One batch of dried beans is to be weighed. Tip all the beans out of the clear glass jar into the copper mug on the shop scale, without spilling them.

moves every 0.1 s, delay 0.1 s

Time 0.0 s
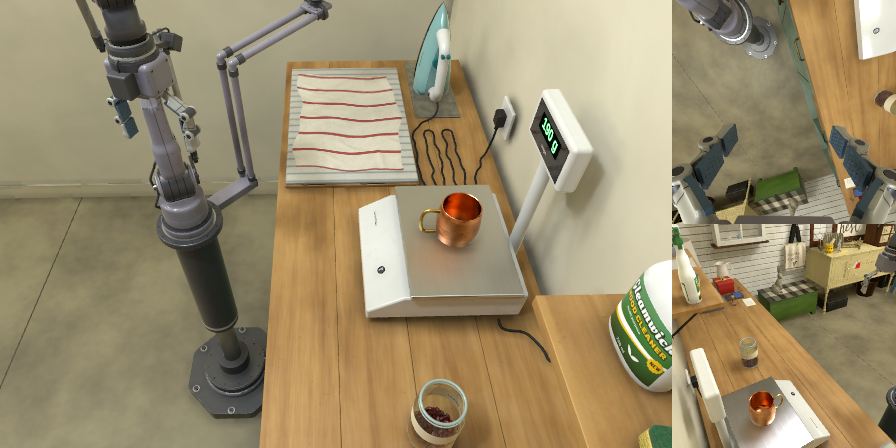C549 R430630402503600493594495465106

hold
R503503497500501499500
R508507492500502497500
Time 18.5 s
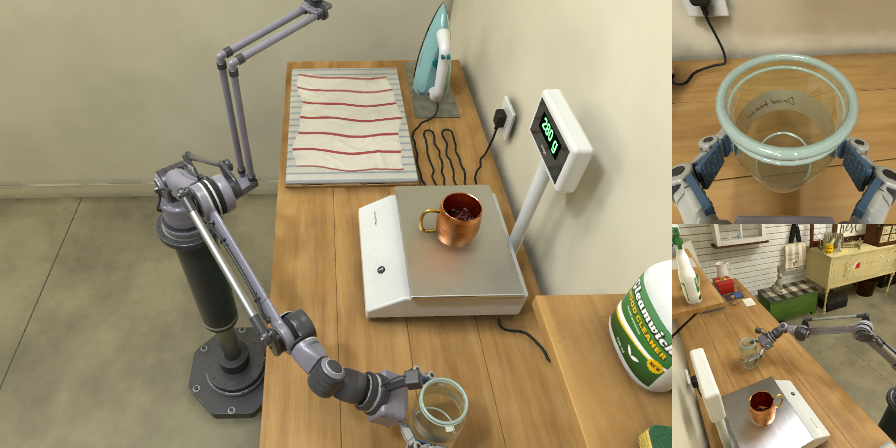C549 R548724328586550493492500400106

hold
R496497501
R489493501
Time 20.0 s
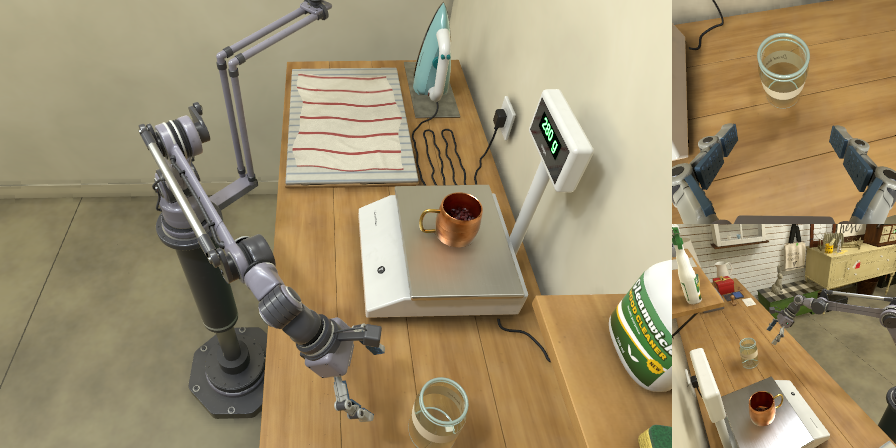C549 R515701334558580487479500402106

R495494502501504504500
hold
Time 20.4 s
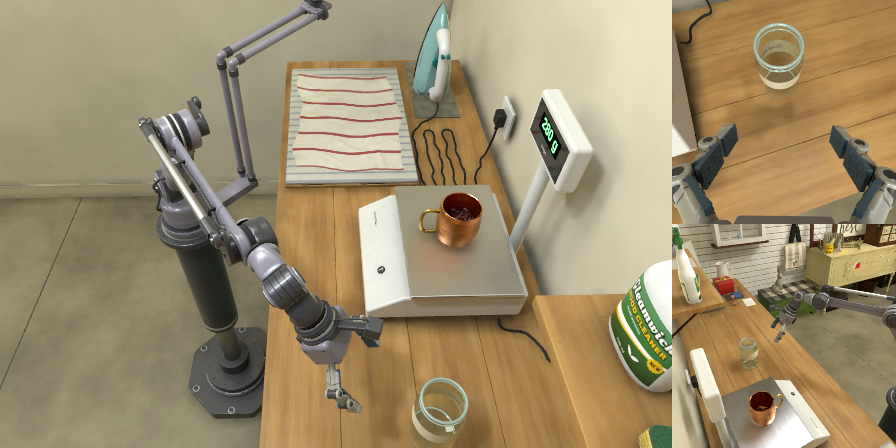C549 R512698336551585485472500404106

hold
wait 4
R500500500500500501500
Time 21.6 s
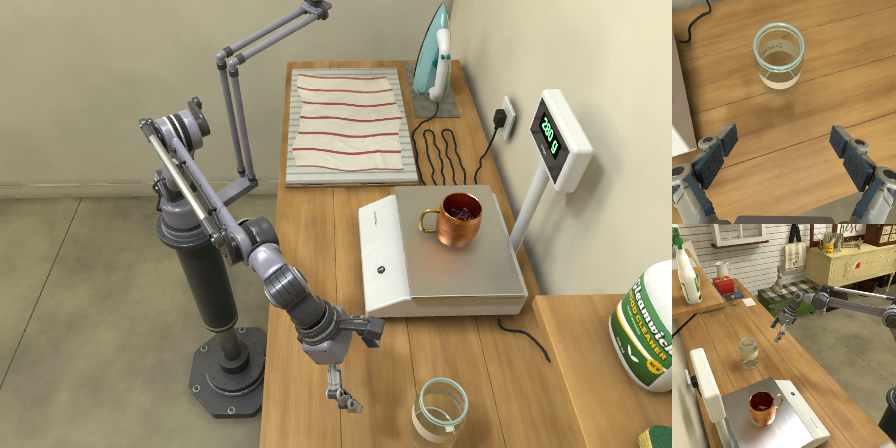C549 R513698336551585485472500404106

hold
hold
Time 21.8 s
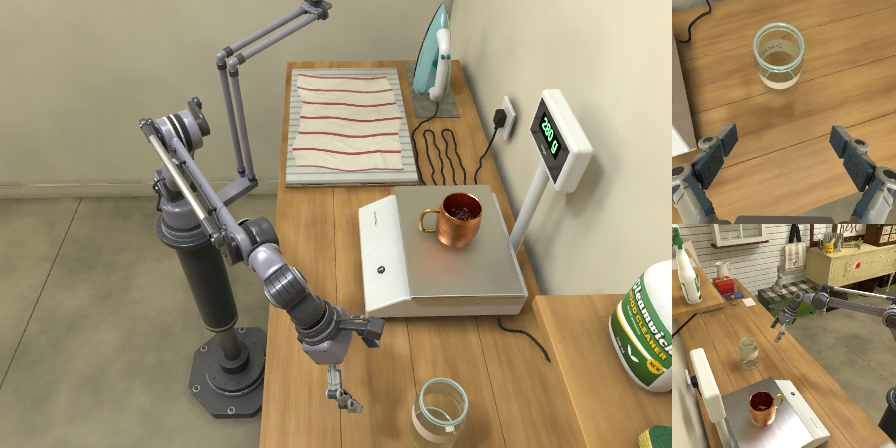C549 R513698336551585485472500404106

done
